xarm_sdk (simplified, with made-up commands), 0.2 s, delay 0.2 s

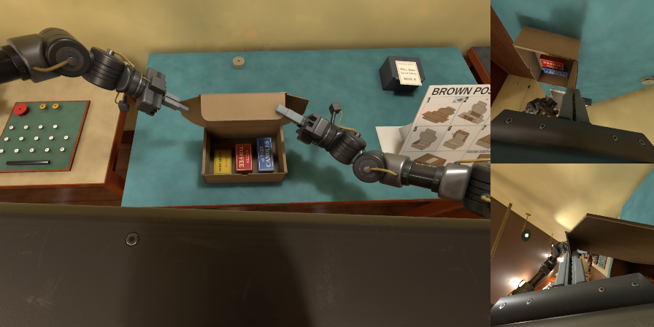R 499 -79 223, 39 89 23, 45 3 -89, 3. L 524 194 190, 4 -71 -70, 100 6 0, 2. Base. Camera 110 2 746, 40 1 -92, 3 -100 0
right.set_servo_cartesian([499.5, -79.1, 222.9, -75.8, -22.9, -29.5])
right.set_gripper_position(23)
left.set_servo_cartesian([524.0, 193.9, 189.7, 179.9, 45.7, 93.2])
left.set_gripper_position(16)
base.move(0.0, 0.0, 0.0)

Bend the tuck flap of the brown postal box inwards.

right.set_servo_cartesian([484.4, -102.6, 247.8, -91.3, 2.3, -26.9])
right.set_gripper_position(253)
left.set_servo_cartesian([523.3, 193.6, 189.5, 180.3, 46.0, 93.5])
left.set_gripper_position(2)
